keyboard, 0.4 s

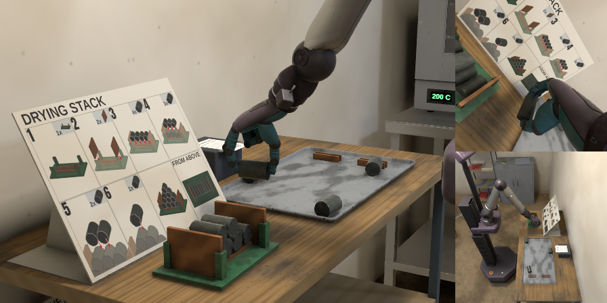R 46 379 1371, 5 99 16, -95 -1 32, 50, tips 15 13 124, 24 78 126, 6 79 125, -10 42 56, -21 41 51. Base. Camera 502, 0 25 97, 100 1 0

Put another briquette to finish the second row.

> a28 r1 s81 k1 e6 x15
